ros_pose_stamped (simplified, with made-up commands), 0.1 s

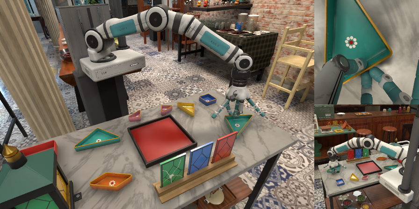R 694 362 30, 14 -11 -98, -79 58 -18, 10, tips 0 -13 146, 113 -36 129, 7 10 147, -7 10 147, -113 -36 129. Camera 1005 -320 540, -68 49 -55, 60 80 -4
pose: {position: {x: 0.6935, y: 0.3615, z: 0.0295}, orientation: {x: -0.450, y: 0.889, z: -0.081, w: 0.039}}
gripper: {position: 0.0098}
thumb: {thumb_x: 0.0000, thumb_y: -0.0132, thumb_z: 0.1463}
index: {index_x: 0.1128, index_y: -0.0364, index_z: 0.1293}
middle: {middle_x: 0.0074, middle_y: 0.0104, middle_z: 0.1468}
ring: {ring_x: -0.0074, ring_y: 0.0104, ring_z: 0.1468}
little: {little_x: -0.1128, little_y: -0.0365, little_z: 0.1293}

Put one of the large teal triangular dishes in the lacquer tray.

pose: {position: {x: 0.6926, y: 0.3610, z: 0.0238}, orientation: {x: -0.449, y: 0.889, z: -0.081, w: 0.038}}
gripper: {position: 0.0025}
thumb: {thumb_x: 0.0000, thumb_y: -0.0112, thumb_z: 0.1461}
index: {index_x: 0.1131, index_y: -0.0364, index_z: 0.1293}
middle: {middle_x: 0.0045, middle_y: 0.0064, middle_z: 0.1468}
ring: {ring_x: -0.0045, ring_y: 0.0064, ring_z: 0.1468}
little: {little_x: -0.1131, little_y: -0.0364, little_z: 0.1292}
